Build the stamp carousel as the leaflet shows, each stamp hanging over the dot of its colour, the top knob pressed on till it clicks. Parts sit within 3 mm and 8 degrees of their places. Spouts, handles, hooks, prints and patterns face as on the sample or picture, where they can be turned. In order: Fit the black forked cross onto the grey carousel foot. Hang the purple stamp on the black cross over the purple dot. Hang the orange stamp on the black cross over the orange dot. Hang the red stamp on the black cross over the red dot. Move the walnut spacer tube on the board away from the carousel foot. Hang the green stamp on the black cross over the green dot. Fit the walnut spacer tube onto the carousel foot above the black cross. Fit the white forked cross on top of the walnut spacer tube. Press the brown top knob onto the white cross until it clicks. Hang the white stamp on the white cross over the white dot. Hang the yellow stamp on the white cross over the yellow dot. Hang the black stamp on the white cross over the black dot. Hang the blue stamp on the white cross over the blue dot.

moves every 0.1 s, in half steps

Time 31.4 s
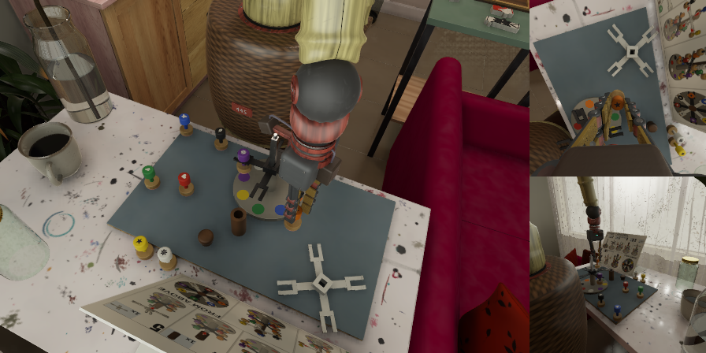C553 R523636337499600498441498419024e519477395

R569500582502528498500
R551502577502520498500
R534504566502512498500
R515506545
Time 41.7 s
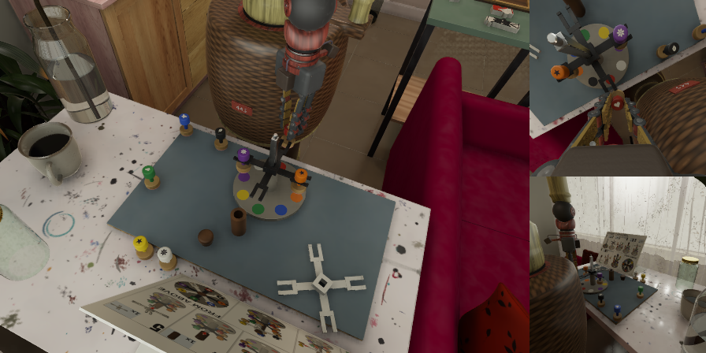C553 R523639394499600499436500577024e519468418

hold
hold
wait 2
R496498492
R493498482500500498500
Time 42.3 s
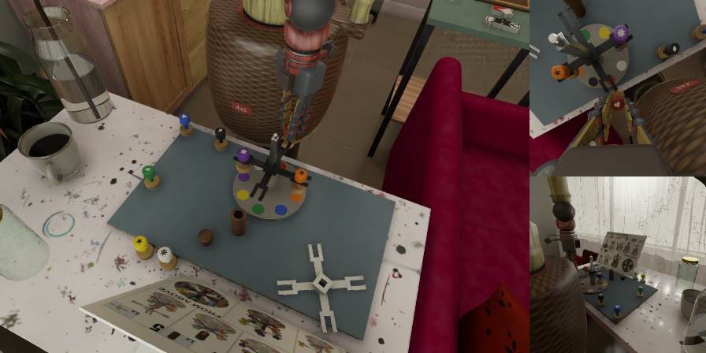C553 R523639394499600499436500577024e519468418

R488498473
R486498469
R486498471
R486500473
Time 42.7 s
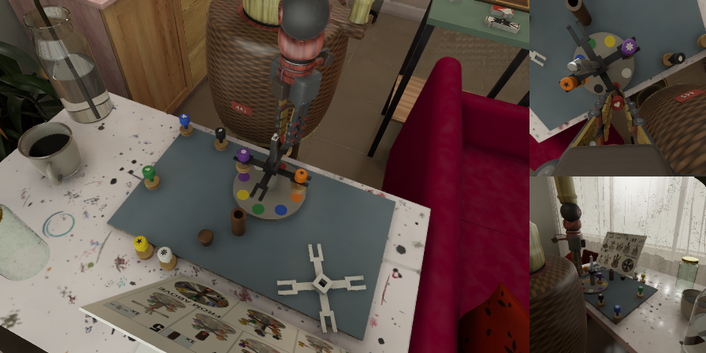C553 R520639387500600499436501577024e517469414

R491504485
R496506494
R498504500
hold
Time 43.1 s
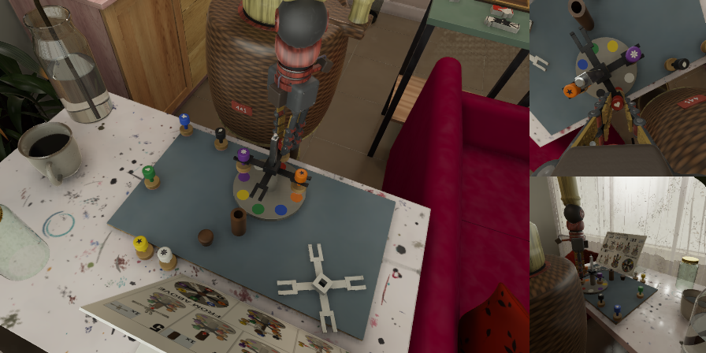C553 R519640384500600499436501577024e517470412

hold
hold
R500498504500500500514
hold
hold
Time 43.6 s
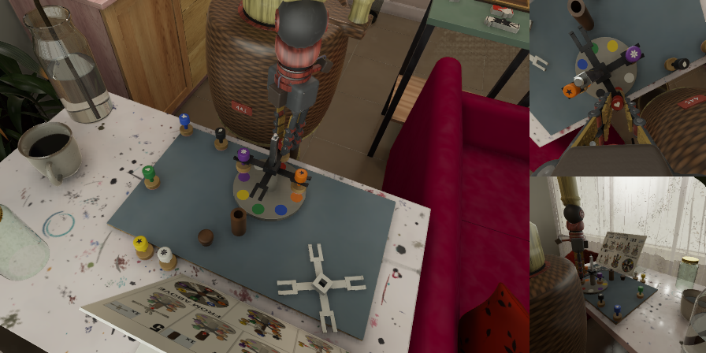C553 R519641384500600499436501577024e517471412

hold
hold
hold
hold
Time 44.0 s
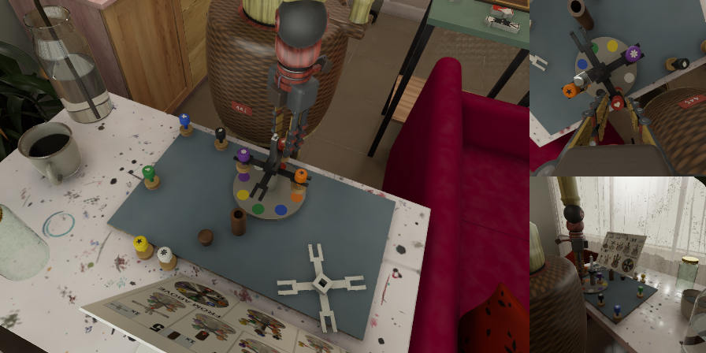C553 R519641384500600499436501577038e517471412

hold
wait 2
R498482502
R500466500500500500506
R504458496
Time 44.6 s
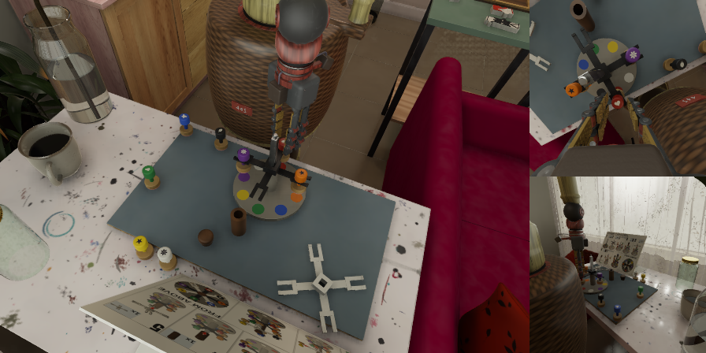C553 R519637384500600499436501577038e516468415

R511460485
R525466456
R540474429
R540486409
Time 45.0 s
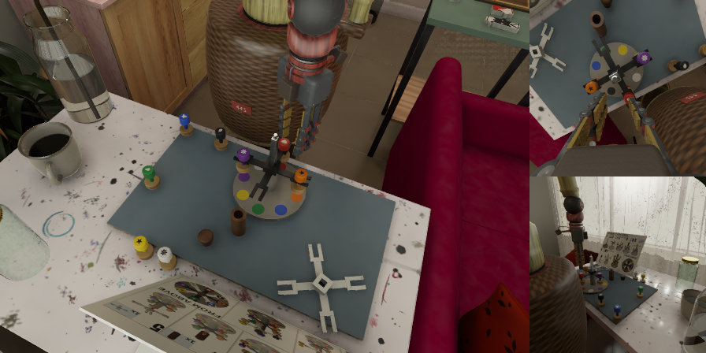C553 R524631376500600499436501577044e519466417

R530494402
R504500410
R477504421
R440508432
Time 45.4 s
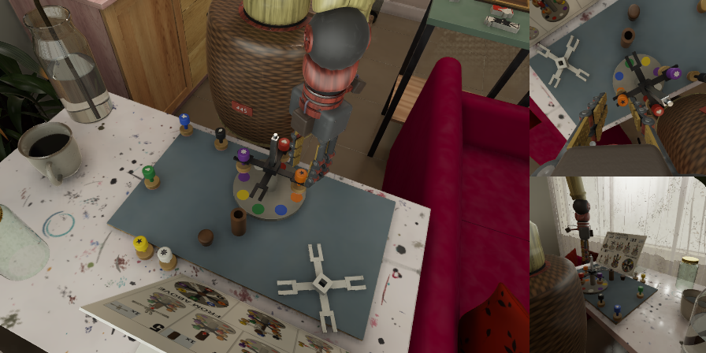C553 R527631356500600500436500577044e520470407

R412512437
R391520449
R385526461
R398530476
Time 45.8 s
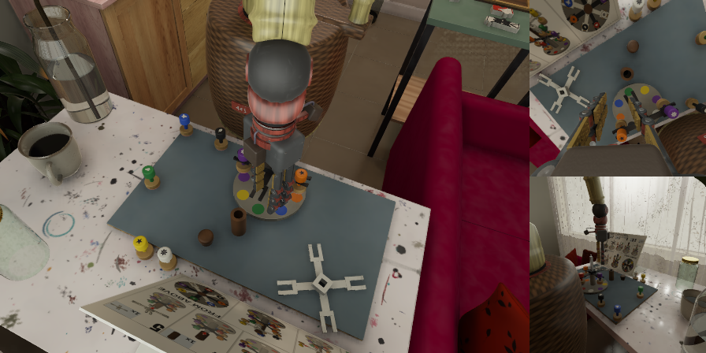C553 R506636344501600500436501577044e509476397

R423532487
R454530497
R478524501
R492512503
